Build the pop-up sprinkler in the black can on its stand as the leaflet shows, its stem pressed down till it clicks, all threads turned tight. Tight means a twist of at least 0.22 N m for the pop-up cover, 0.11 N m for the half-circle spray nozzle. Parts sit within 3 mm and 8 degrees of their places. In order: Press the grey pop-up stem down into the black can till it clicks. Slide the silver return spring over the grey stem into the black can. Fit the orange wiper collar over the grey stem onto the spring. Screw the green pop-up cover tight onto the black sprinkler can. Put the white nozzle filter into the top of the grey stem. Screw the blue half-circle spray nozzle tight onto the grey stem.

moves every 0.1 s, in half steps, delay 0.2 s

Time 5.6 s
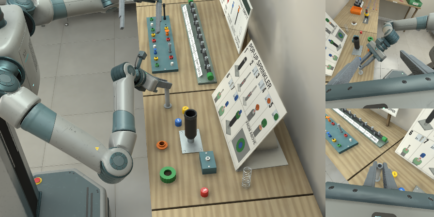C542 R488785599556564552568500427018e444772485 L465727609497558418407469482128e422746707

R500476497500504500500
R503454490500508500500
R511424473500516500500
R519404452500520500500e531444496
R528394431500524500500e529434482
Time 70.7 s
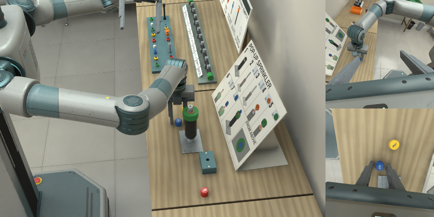C542 R497812570500600500600500498041e462727495 L465728609497558418407469482128e422746707

hold
R498498499500500500478
hold
hold
hold
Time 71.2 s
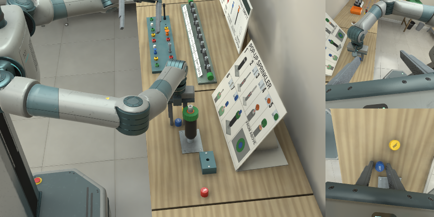C542 R497812570500600500600500499029e462728495 L465728609497558418407469482128e422746707

R498486499
R498466496501498498492e501478496
R499434494501496498500
R500402493500494500500
R501380488500492500500
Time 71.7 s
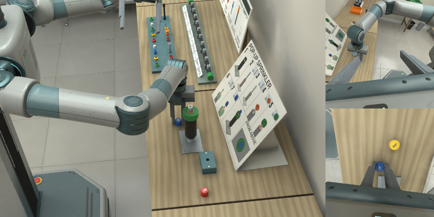C542 R497811570500600500600500499026e462727495 L465728609497558418407469482128e422746707

R505368484500490503500
R511364473500488500500
R516366462500486500500
R522370449500484500500
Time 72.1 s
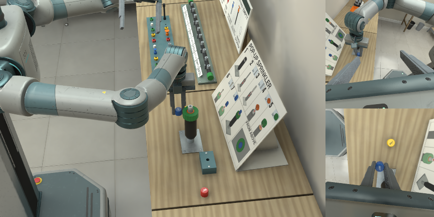C542 R498794569501600500600499503026e461716492 L465727609497558418407469482128e422746707

R526378437499482502500
R533394424499480502500
R538414413500476500500
R536446417500474500500e483476462
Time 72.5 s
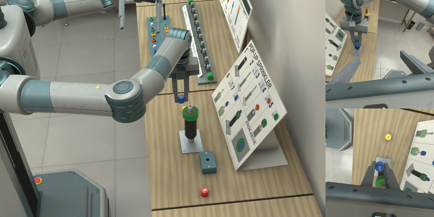C542 R501773562500600500599500511026e459706487 L465728609497558418407469482128e422746707

R528480431500474500500
R517500455498480499500
R508508476498488499500
hold
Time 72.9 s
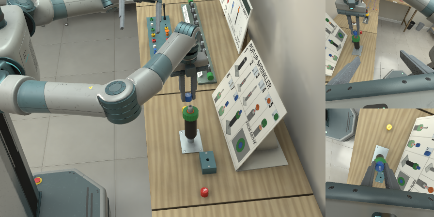C542 R507762549500600501597500525026e456701480 L465727609497558418407469482128e422746707

R500500497
hold
hold
hold
